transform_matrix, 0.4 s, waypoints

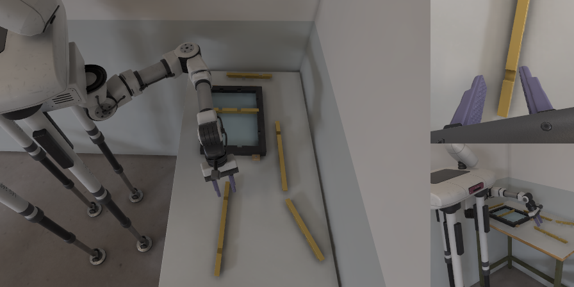R 579 -379 915, 8 -46 -89, -99 5 -11, 42. Base. Camera 438 -761 1789, 15 54 -82, 95 -30 -2
matrix: -0.092 -0.993 0.078 0.579 -0.888 0.046 -0.458 -0.379 0.451 -0.111 -0.885 0.915; gripper: 0.042
base: 0.000 0.000 0.000

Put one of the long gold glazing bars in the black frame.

matrix: -0.353 -0.912 -0.207 0.531 -0.788 0.410 -0.460 -0.480 0.505 0.000 -0.863 0.897
base: 0.000 0.000 0.001
